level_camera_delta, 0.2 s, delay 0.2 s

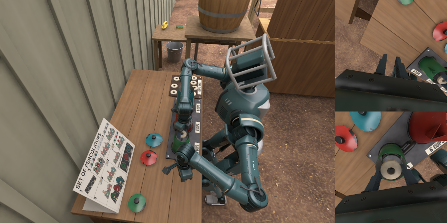R 88 948 732, 0 100 0, 61 0 79, 55. L 69 881 426, -1 100 0, -25 0 97, 24. Base. Camera 1103, 0 72 69, 100 0 0

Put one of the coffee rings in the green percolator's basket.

R500521500500500500495 L500500500500500500501 B500500500
